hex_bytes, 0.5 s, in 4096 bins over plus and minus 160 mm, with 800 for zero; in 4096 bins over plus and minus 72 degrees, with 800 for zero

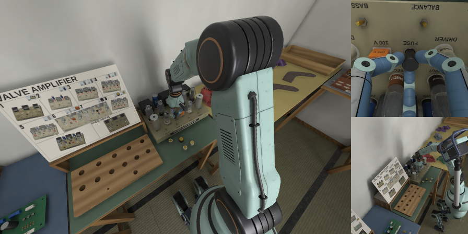R -2 537 477, 0 100 -1, -100 0 -8, 20, tips 0 -17 146, 17 8 147, -16 9 146. Base. Camera 629, 0 77 64, 100 0 0

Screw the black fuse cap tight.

8008017FF8038024D5CB180076D8298D485E851749867841800800800
